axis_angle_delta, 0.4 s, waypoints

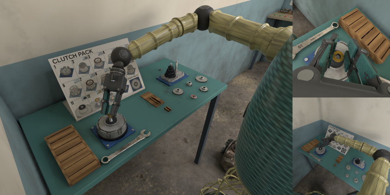R 635 200 123, -31 68 -67, 90 43 2, 24. Base. Camera 179 522 597, 50 -62 -60, -78 -63 -1

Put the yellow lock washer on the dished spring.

position: 0.1 0.1 -1.1; rotation: 0.08 -0.68 -0.73 0.3; gripper: 1.7
base: 0.0 0.0 0.0
